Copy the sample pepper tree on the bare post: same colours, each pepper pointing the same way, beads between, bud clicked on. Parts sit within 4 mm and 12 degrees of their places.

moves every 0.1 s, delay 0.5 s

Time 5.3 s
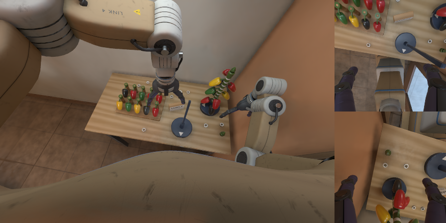C564 R594642315500600500400500495126t500426646i500574647e574604253 L503610316500600500600500505126t500575646i500426647e456521300

R499498499 L499499498
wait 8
L497498499t500499500i500501500
L490496499499496500500t500488500i500512500e491497502
L481495499498492499500i500512500e484492503
L474494499495487499500t500489500i500511500
L468494501493482499500t500493500i500511500e471495505
L466495503492478498500t500494500i500511500e467495504
L464495506492476497500t500495500i500511500
L462496508492475496500t500494499i500511499
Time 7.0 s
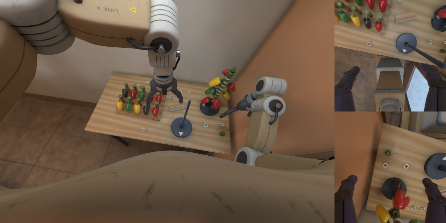C564 R594642315500600500400500495126t500426646i500574647e574604254 L499609317500600499599500511112t500565646i500436647e452519301

L462497509492476496500t500493500i500511495
L462498509493476495500t500492500i500512490
L462497509494475494500t500492499i500513485
L462497510494475494500t500492496i500511489
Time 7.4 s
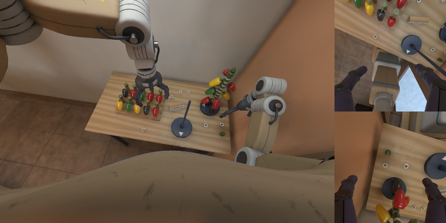C564 R594642315500600500400500495126t500426646i500574647e574604253 L486607318505599488591500541091t500556646i500448647e437517303

L463498510494476494500t500492493i500503494
L463498510495475493500t500492490i500503498
L465498509496476493500t500488488i500503499
L469497508498480494500t500490491
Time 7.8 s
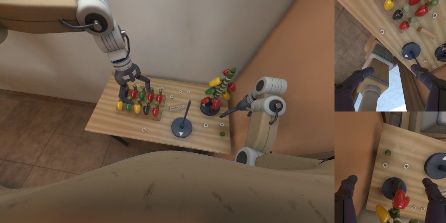C564 R595642315500600500400500495126t500426646i500574647e574604253 L470606323519597483569499572065t500547646i500465637e417521301

L475498506499486495500t500494499i500504499
L486499503499492497500t500496503i500514494
L496498500t500504501i500500501
Lt500501497i500496502
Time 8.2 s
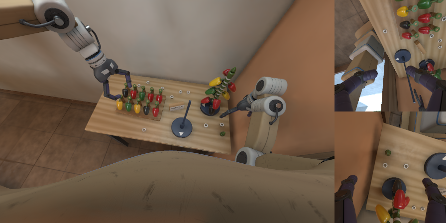C564 R595642315500600500400500495126t500426646i500574647e575604253 L455606328535593485539500592047t500534635i500471631e400525295

Lt500497496i500497502
Lt500497498i500497501
Lt500499499i500498500
L501498498
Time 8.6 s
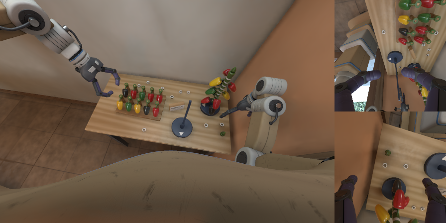C564 R595642315500600500400500495126t500426646i500574647e575604254 L448605330541590489526500597032t500528634i500479628e394527292

L501498497
L501498497
L501498498
hold
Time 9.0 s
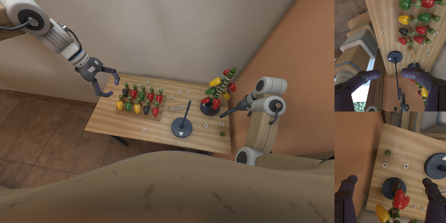C564 R595642315500600500400500495126t500426646i500574647e575604253 L448605330541591489526500597037t500527630i500474631e393527291

hold
B500501498
B500506491
B500513480
B500520468
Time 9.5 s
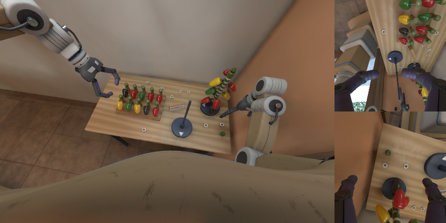C564 R595642315500600500400500495126t500426646i500574647e575604253 L448605330541591489526500597039t500528630i500472631e393527291

B501526457
B502533447
B502538439
B502542432
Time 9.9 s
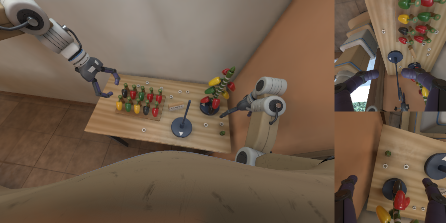C564 R594642315500600500400500495126t500426646i500574647e574604253 L448605330541591489526500597039t500528630i500472631e392527291

B502545426
B503547424
B503548422
B503548421
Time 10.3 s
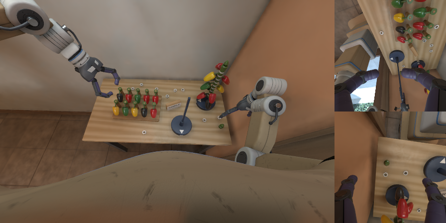C564 R594642315500600500400500495126t500426646i500574647e574604254 L448605330541591489526500597039t500528630i500472631e393527291

R500499499 B503547424
B503545428
B502541434
B501537441
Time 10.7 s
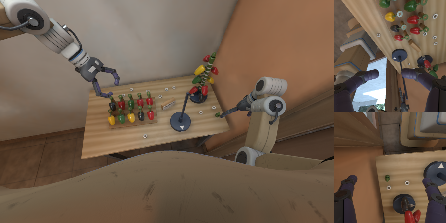C564 R595642315500600500400500495126t500426646i500574647e576604256 L448605330541591489526500597039t500528630i500472631e394527289

B501532449
B501525459
B501519469
B500512481
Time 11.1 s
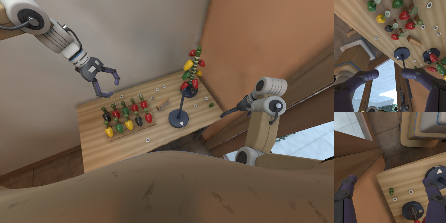C564 R595642315500600500400500495126t500426646i500574647e575604254 L449605330541590489526500597039t500528630i500472631e394527292

hold
hold
hold
hold
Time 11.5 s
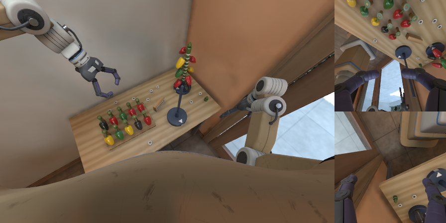C564 R595642315500600500400500495126t500426646i500574647e576604254 L449605330541590489526500597039t500528630i500472631e394527290

hold
hold
R499498500
R499496503501499500500
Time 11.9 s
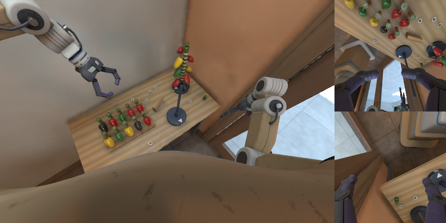C564 R595642315500600500400500495126t500426646i500574647e575604253 L449605330541591489526500597039t500528630i500472631e393527291

R497493506502499499500
R495489510504498499500
R492486514505497499500
R489483518506497499500e504497511
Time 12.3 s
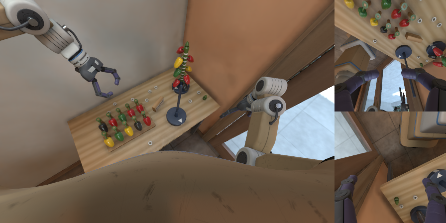C564 R595642315500600500400500495126t500426646i500574647e575604253 L449605330541591489526500597039t500528630i500472631e393527291

R487480520507496498500e506497512
R485476522508495498500e504496514
R483472524509495498500e503495517
R481470524509494498500e503494517
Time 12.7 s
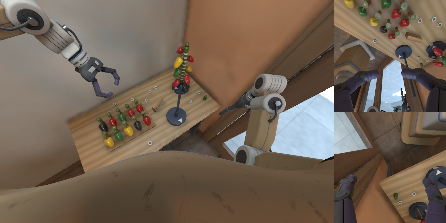C564 R593639319501600504400501493126t500426646i500574647e575603255 L448605330541591489526500597039t500528630i500472631e393527291

R478467525511493498500e504493518
R476465525512492497500e505492519
R475464523513492496500e507492519
R475463522514491495500e509491519
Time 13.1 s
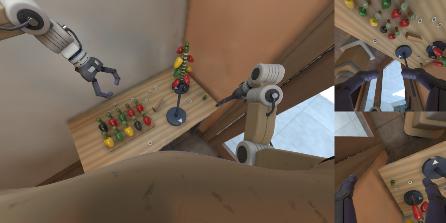C564 R586628331504599516401506486126t500426646i500574647e577602261 L449605330541591489526500597039t500528630i500472631e393527291

R476464519514490493500e511490517
R478466517515489492500e515489515
R481470514516487490500e521489513
R483476511516486488500e526489510
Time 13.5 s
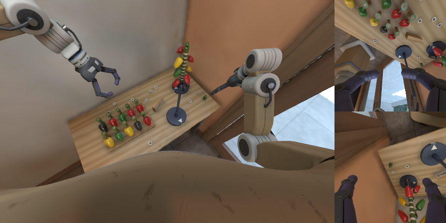C564 R576614342507594533404515477126t500426646i500574647e579599268 L449605330541591489526500597039t500528630i500472631e393527291

R485483507516485487500e530488507
R487491502514483486500e534486503
R488499495512481486500e537485500
R490508489510480486500e539483496
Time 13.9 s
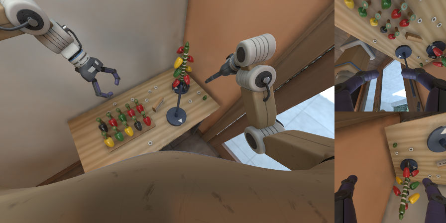C564 R566600351512584554412534467126t500426646i500574647e587594275 L449605330541591489526500597039t500528630i500472631e393527291

R494518482506480487500e539481493
R497527475503479488500e539478489
R501536466500478492500e542476482
R500539460498478500500e540476475
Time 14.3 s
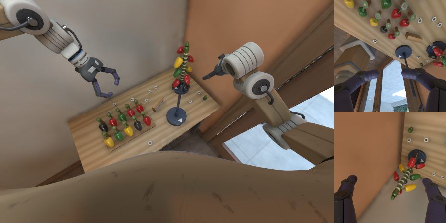C564 R560595353513568573431559457126t500426646i500574647e603587277 L449605330541591489526500597039t500528630i500472631e393527291

R495535461498481510500e535480471
R486525471499485520500e524487473
R478516484499489528500e517490480
R476510496496493532500e509494488
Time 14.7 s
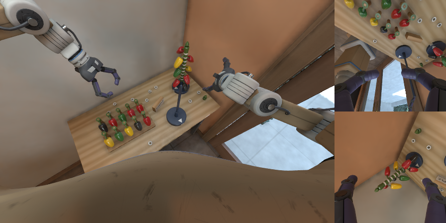C564 R558604345504561579455572447126t500426646i500574647e616579275 L448605330541591489526500597039t500528630i500472631e393527291

R477511504491495535500e503499494
R480516507484497538500e498504498
R486520506475500538500e494508501
R494522503466502537500e492510502
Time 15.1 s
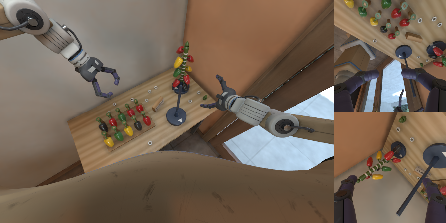C564 R553617333469558575455561434126t500426646i500574647e632569264 L448605330541591489526500597039t500528630i500472631e393527292

R501521499459504536500e491511503
R505514496453506536500e490511505
R505500494449506538500e488511507
R498466499450502541500e486508513
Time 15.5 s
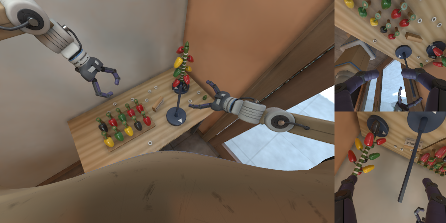C564 R544624336438549562436514425126t500425646i500574647e631571262 L448605330541591489526500597039t500528630i500472631e393527291

R477397511471487541500e484500529
R457341510513473530500e485487543
R451336491544470515500e487474547
R455365468550473505500e489467544
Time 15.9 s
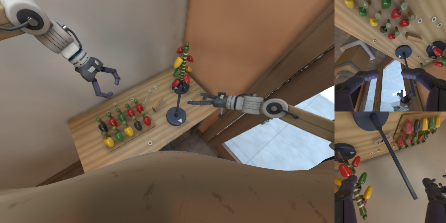C564 R544630334417541537445435448126t500425646i500574647e628575263 L448605330541591489526500597039t500528630i500472631e393527291

R462400453541476499500e489463540
R468433448525478494500e488461536
R474458450510481488500e487459532
R481478455499485483500e487457529
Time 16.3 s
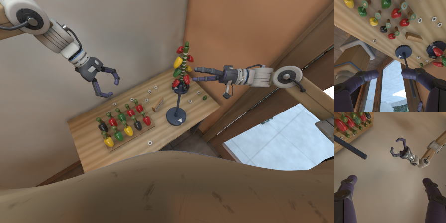C564 R529574335400504506493424435126t500425646i500574647e622571276 L448605330541591489526500597039t500528630i500472631e393527291

R487490461493489478500e488454523
R492497465492493475500e488453518
R497502469493497473500e488452514
R503506474494501472500e489453510
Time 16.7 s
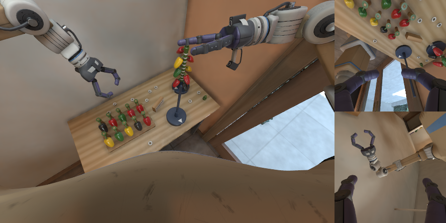C564 R515544314404516477513454412126t500425646i500574647e619555291 L448605330541591489526500597039t500528630i500472631e393527291

R507507479495505472500e489453505
R511508484496508473500e490453500
R515509488498511474500e492456496
R517507493500513476500e492459493
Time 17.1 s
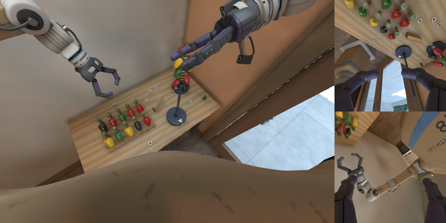C564 R512543301416540465506442419126t500425646i500574647e616540297 L449605330541591489526500597039t500528630i500472631e393527291

R520507495500514477500e491461491
R522505498501516478500e492461488
R522503500503517480500e492464487
R523502502504518481500e492467485
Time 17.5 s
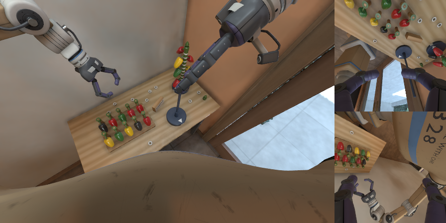C564 R516548293435569467474440425126t500425646i500574647e612521300 L449605330541591489526500597039t500528630i500472631e393527291

R523500503504518483500e493470484
R523498503504518485500e494473484
R522497503505517487500e494475484
R522496504505517488500e495478484
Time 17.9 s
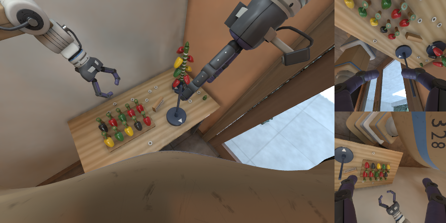C564 R526552293458589482436457436126t500425646i500574647e609500294 L449605330541591489526500597039t500528630i500472631e393527291

R520495504505516490500e495481485
R519495503505515491500e496484485
R517495502505514493500e496486486
R515494501504512494500e497488488
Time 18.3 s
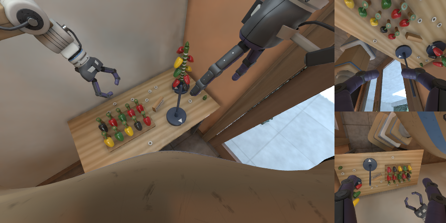C564 R535552295474596495416475453126t500425646i500574647e608491288 L449605330541591489526500597039t500528630i500472631e393527291

R514494501504510495500e497490490
R512496501504509496500e497492492
R509496500503507497500e497494494
R506496500502505498500e497496496
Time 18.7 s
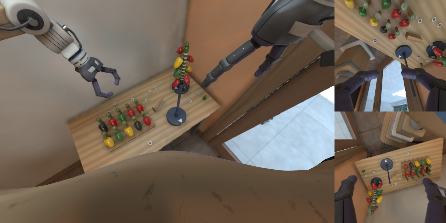C564 R545550298489599508404491475126t500425646i500574647e607481279 L449605330541591489526500597039t500528630i500472631e393527291

R504497499501503499500e497497498
R502498499501502499500
hold
hold
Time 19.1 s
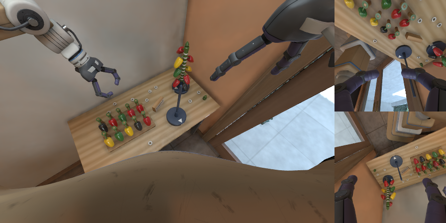C564 R550548299497599514401498488126t500425646i500574647e606478275 L448605330541591489526500597039t500528630i500472631e393527291

hold
R501499498
R501501498 L501500498
R500505498e499512509 L501504498e502509502
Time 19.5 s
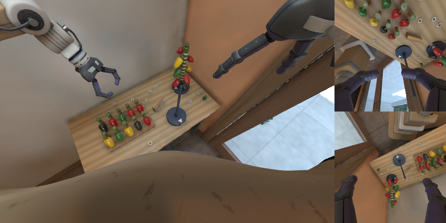C564 R551548299499599515400500492126t500425646i500574647e606477274 L449605330541591489526500597039t500528630i500472631e393527291

R500511498e498522514 L500510499e502518502
R501517499e498528514 L500517499e502524502
R501521499e499528511 L501521499e502527502
R500525498e499526507 L501524498e502528502
R500524498e499523504 L500524498e502527502
R500519498e499521502 L500519498e502523502
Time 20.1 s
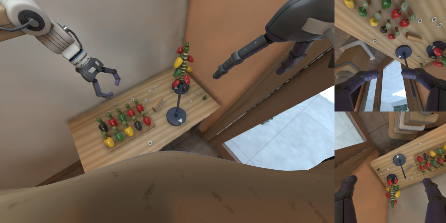C564 R551548299499599515400500492126t500425646i500574647e606480277 L449605330541591489526500597039t500528630i500472631e393529292

R500520498e499521502 L500520498e502524502
R500519498e499521501 L500518499e502523502
R501518499e499521501 L501518499e502523502
R501519499e500521501 L501519498e502523502
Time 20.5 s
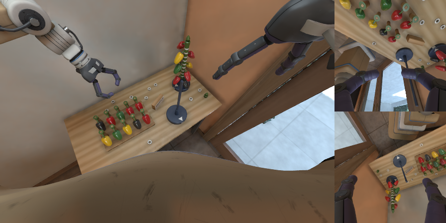C564 R551549299499599515400500492126t500425646i500574647e606481280 L449606330541591489526500597039t500528630i500472631e393530291

R500519498e500520501 L501518498e502522502
R500520498e499521502 L500519498e502523502
R500519498e499521502 L500519499e502523502
R501518499e499521501 L500518499e502523502
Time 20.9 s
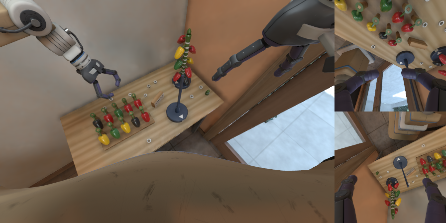C564 R551550299499599515400500492126t500425646i500574647e605482280 L449607330541591489526500597039t500528630i500472631e393533292

R501519499e500522501 L501519498e502524502
R500516498e499520500 L501516498e502523502
R500511498e499516499 L500510499e502519502
Re499508499 L500504499e502511502
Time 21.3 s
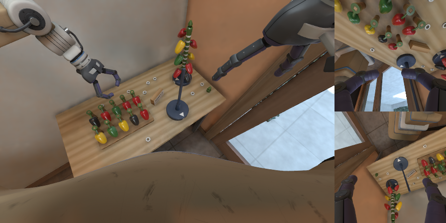C564 R551550299499599515400500492126t500425646i500574647e605481280 L449607329541591489526500597039t500528630i500472631e393533291

hold
hold
hold
hold
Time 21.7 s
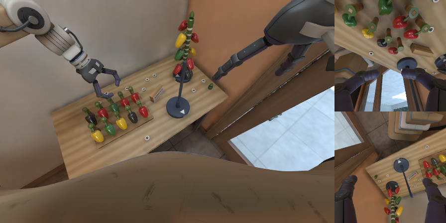C564 R551548299499599515400500492126t500425646i500574647e605481279 L449606329541591489526500597039t500528630i500472631e393535291

hold
hold
hold
hold
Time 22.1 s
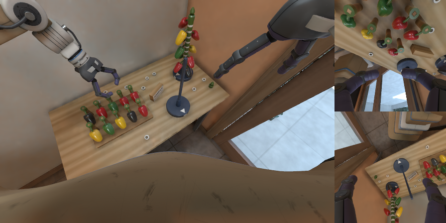C564 R551548299499599515400500492126t500425646i500574647e605480279 L449605329541591489526500597039t500528630i500472631e393534291

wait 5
L492504492500498500500
L482509484500496499500e479502484
L472514476500493499500e469501473
L465518471500491498500e464504465
R500500498 L460523467500488497500e462511457
L457524465499487497500e466514452
L456523465500487497500
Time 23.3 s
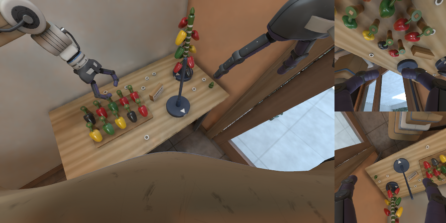C564 R551548299499599515400500492126t500425646i500574647e605480279 L445607326542590490523500597039t500528630i500472631e388535288

L458524465500488498500
L464520469500490498500
L471515476500492499500
L484508487
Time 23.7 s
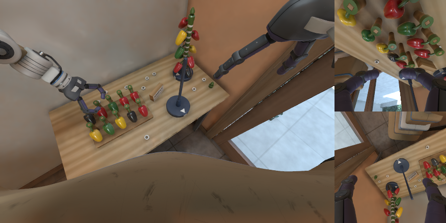C564 R551548299499599515400500492126t500425646i500574647e606480279 L431616316545589496509500600039t500528630i500472631e376537275

L496502495500499500500
hold
hold
hold
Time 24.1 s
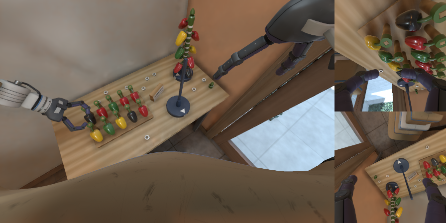C564 R551549299499599515400500491126t500425646i500574647e606480280 L413626302548587504491500600039t500528630i500472631e365541251

L501498499
L501498500
L502498501
L502498500
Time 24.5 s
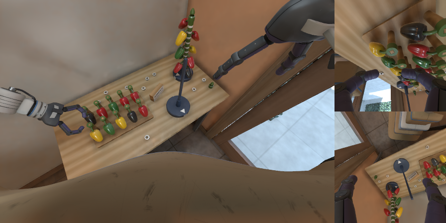C564 R551549299499599515400500492126t500425646i500574647e606480280 L411627301548587505490500600039t500528630i500472631e364540250

hold
hold
B500500498
B500499490
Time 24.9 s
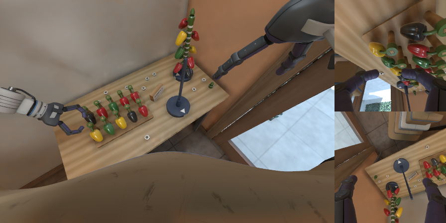C564 R551549299499599515400500492126t500425646i500574647e606480280 L411627301548587505490500600039t500528630i500472631e364540250

B501495475
B501492459
B501490446
B502488437
B502487435
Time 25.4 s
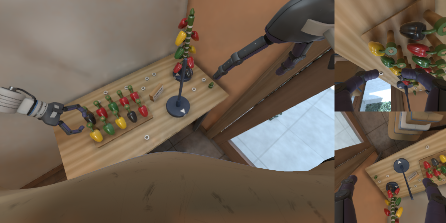C564 R551549299499599515400500492126t500425646i500574647e606480280 L411627301548587505490500600039t500528630i500472631e364540250

B501488439
B501490446
B501493461
B501495478
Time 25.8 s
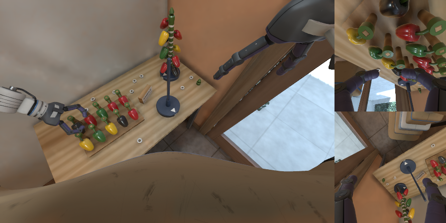C564 R552549299499599515400500492126t500425646i500574647e604481282 L412627301548587505490500600039t500528630i500472631e364541247

hold
hold
hold
hold
